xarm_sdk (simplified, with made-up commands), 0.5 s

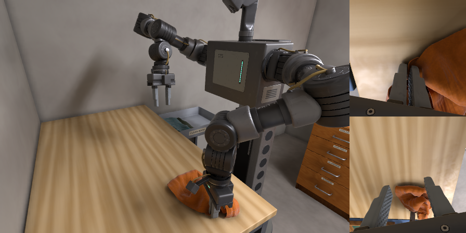R 472 -20 1051, 8 21 -97, -98 -16 -12, 49. L 487 362 815, 0 -1 -100, -27 -96 1, 5. Base. Camera 805 686 1320, -45 -80 -39, -87 49 0
right.set_servo_cartesian([472.0, -20.4, 1051.0, -173.0, 10.9, -79.4])
right.set_gripper_position(379)
left.set_servo_cartesian([487.4, 362.0, 814.8, 179.5, -0.4, -15.9])
left.set_gripper_position(40)
base.move(0.0, 0.0, 0.0)

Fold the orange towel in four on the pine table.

right.set_servo_cartesian([472.4, -20.0, 1051.0, -173.1, 10.8, -79.4])
left.set_servo_cartesian([485.4, 357.5, 811.7, 179.9, -0.2, -15.9])
left.set_gripper_position(2)
